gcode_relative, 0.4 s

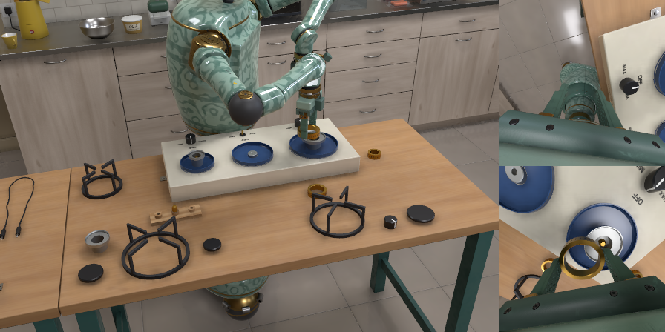R 380 -228 149, 0 0 -100, 17 98 0, 72. L 311 59 147, 0 0 -100, 0 -100 0, 47. Base. Camera 614 -1701 947, -24 81 -53, 96 26 -4

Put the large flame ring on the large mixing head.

T1 G91 G1 X6.0 Y39.9 Z-15.8 A0.0 B0.0 C0.0 S60.4
